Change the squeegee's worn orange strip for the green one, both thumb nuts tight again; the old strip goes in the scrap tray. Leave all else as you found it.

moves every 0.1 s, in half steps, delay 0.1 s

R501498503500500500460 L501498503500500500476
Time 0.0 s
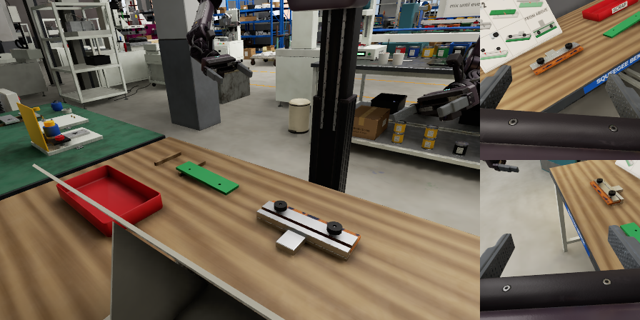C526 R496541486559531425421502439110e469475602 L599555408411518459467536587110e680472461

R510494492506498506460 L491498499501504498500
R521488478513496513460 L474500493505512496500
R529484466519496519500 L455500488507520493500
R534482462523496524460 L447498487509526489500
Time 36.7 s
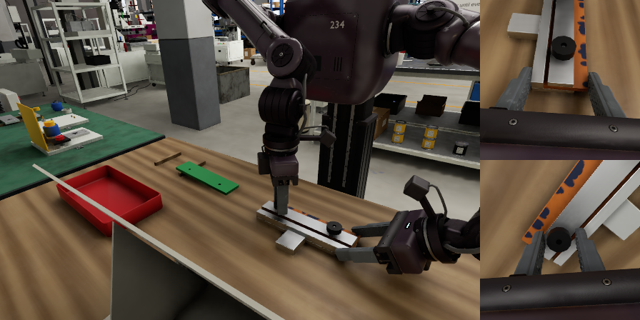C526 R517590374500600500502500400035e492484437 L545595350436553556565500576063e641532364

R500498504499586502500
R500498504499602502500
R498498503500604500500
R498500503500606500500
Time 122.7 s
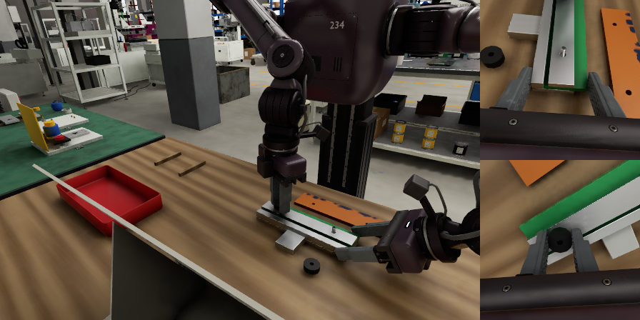C526 R517590375500600500538500408026e495481438 L544594350435553555565500576063e640512360

R500498504500546500500
R500498504500592500500
R500498504500606500500
R499498502500608500500
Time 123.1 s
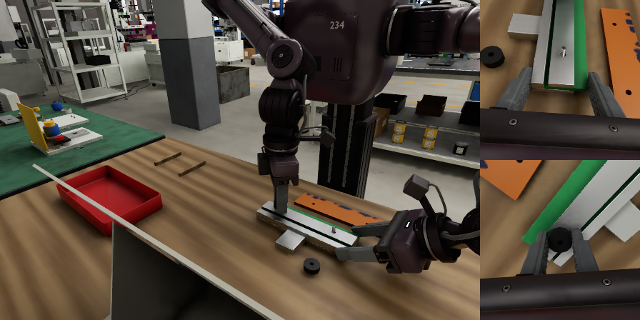C526 R517590375500600500495500400026e492484438 L544594350436553556565500576063e640512360

R499498502500608500500
R501498503500608500500
R500498504500608500500
R500498504500608500500
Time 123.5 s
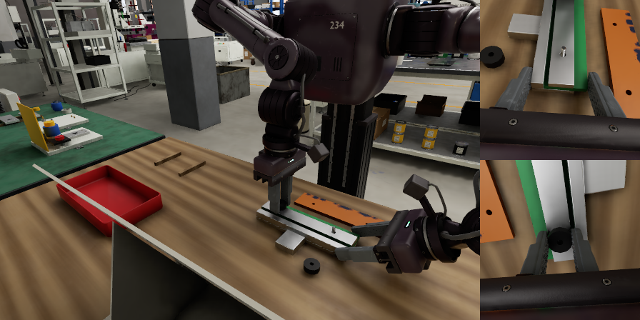C526 R517590375500600500423500437026e488491437 L544594350436553555565500576063e640512360

R500498504500608500500
R500498504500608500500e500516496
R500498504500606500500e508498495
R501498503500606500500e508500495
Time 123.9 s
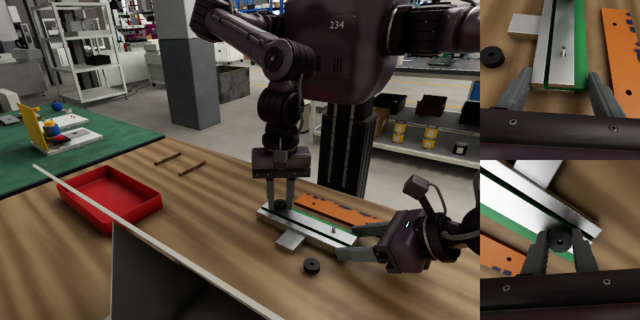C526 R517590375500600500401500515026e485497437 L544594350436553555565500576063e640512360

R501498503500608500500e505504496
R501498503500608500500e505504496
R501498503500608500500e505504496
R501498503500608500500e508500495
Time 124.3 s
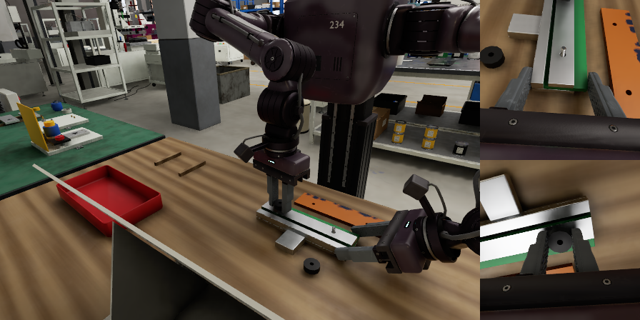C526 R517590375500600500444500583026e485497437 L544594350436553555565500576063e640512360

R500498504500608500500e508498495
R501498503500608500500e505506496
R501498503500608500500e505504496
R501498503500608500500e508498495
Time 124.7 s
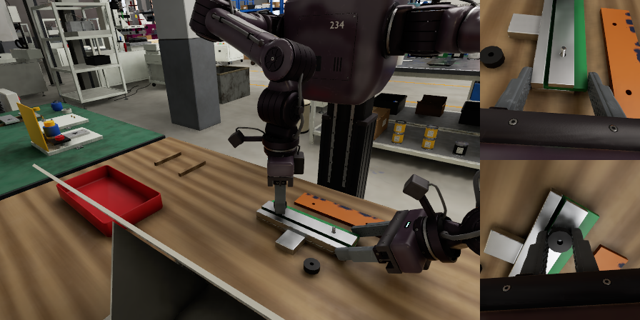C526 R517590375500600500523500597026e485497438 L544594350436553555565500576063e640512360

R501498503500608500500e505504496
R501498503500608500500e505506496
R501498503500608500500e505504496
R501498503500608500500e504502498
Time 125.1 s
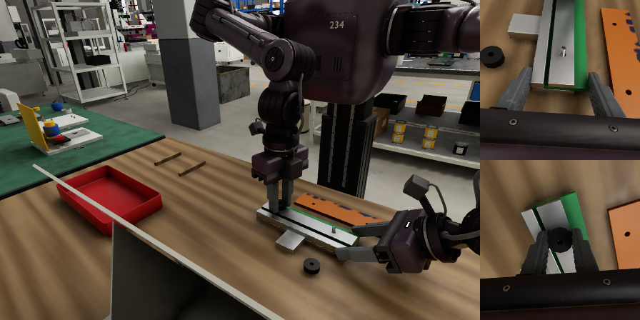C526 R517591375500600500587500549026e485497437 L544594350436553555565500576063e640512360

R500498504500608500500e507496497
R500498504500608500500
R499498502500608500500e497524498
R499498502500600500510
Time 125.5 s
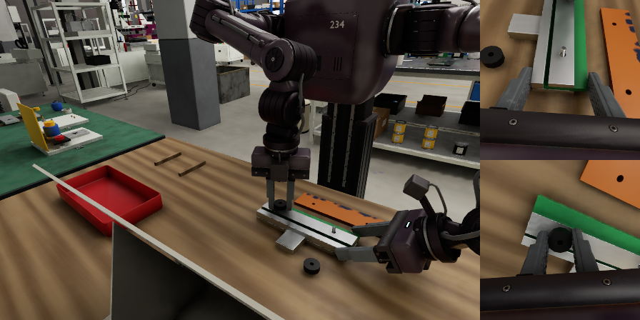C526 R517591375500600500595500469026e485498437 L544594350436553556565500576063e640512359

R498498503500562500509
hold
R500498504500502500500
hold
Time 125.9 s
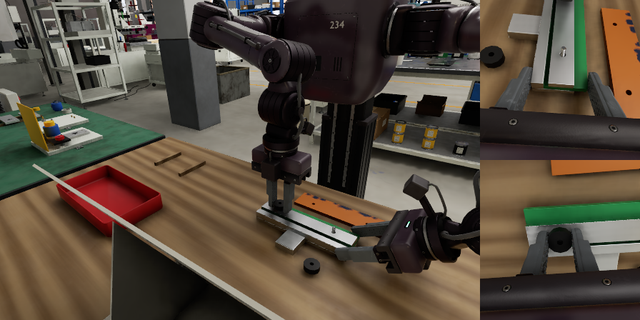C526 R517591375500600500577500436026e484501437 L544594350436553555565500576063e640512360

hold
hold
R501498503
R501498503500492500500
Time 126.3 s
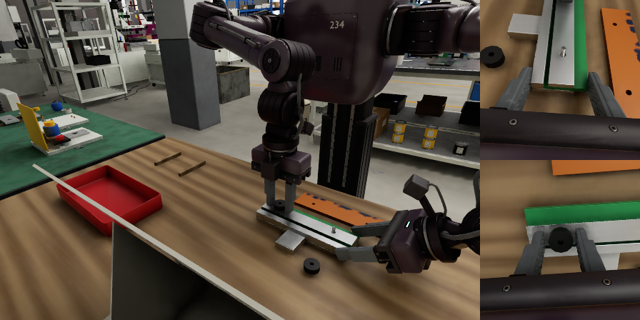C526 R517590375500600500577500436035e484501437 L544594350436553555565500576063e640512360

R501498503500454500500e509486497
R501498503500414500500
R501498503500396500500
R501498503498392499500e514474497
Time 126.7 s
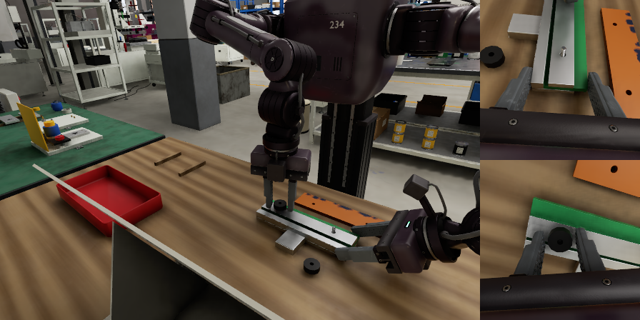C526 R517590375500600500597501476035e485498437 L544594350436553555565500576063e640512360

R500498504498392499500
R500498504500392500500e522470495
R501498503500394500500
R501498503500394500500
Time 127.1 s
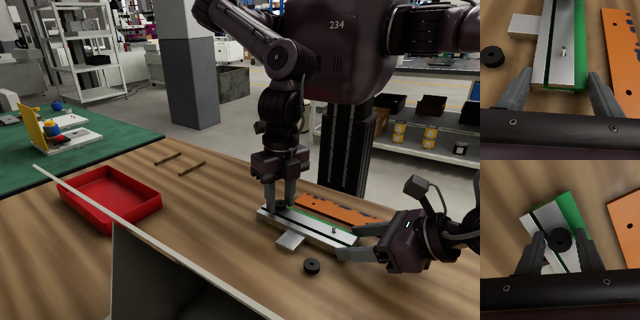C526 R517590375500600500583500555035e487491437 L544594350436553555565500576063e640512360

R500498504500392500500e525470497
R498498503500392500500e521478497
R499498502500392500500e509496497
R501500503498392499500e505504496
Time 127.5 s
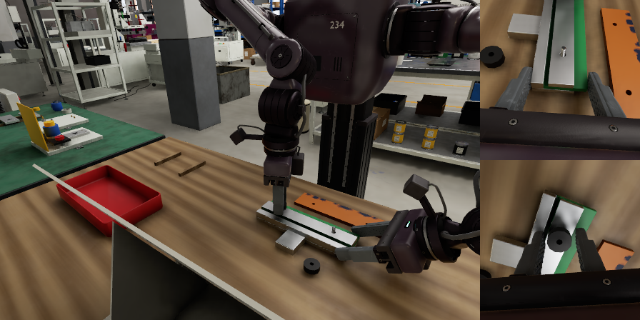C526 R517590375500600501516500599035e491485437 L544594350435553555565500576063e640512360

R501500503498392499500e504502498
R500498504500392500500e501504498
R500498504500394500500e505504496
R501498503500394500500e502506497
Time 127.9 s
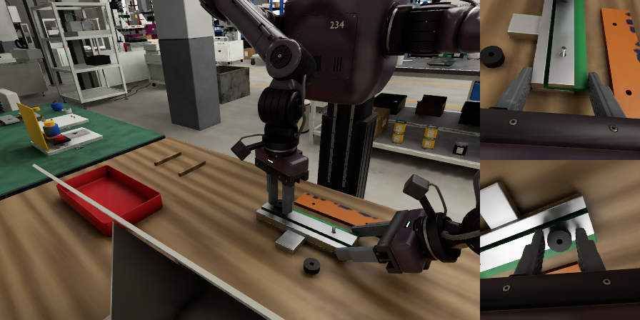C526 R517590375500600501438500578035e491485437 L544594350435553555565500576063e640512360

R501498503500392500500e502506497
R501498503498392499500e505502496
R501498503498392499500e504500498
R498498503500392500500e504502498
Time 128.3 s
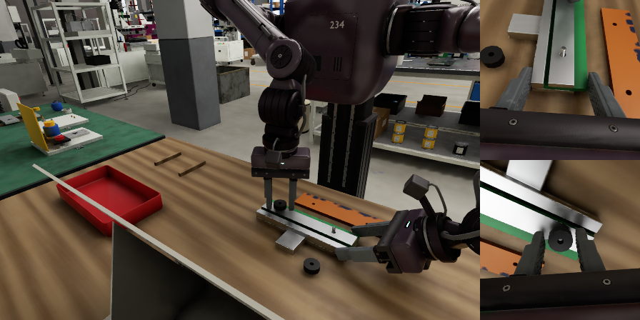C526 R517590375500600500400500507035e491485437 L544594350435553555565500576063e640512360

R498500503500392500500e502506497
R501500503500392500500e504504498
R501498503500392500500e508502495
R501498503500392500500e504502498
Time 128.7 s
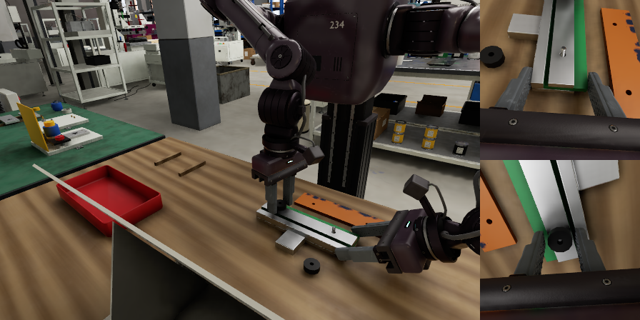C526 R517591375500600501427500431035e492485437 L544594350436553555565500576063e640512360

R501498503498394499500e501502498
R500498504500392500477e504502498
R498498503500392500500
R501498503500400500500
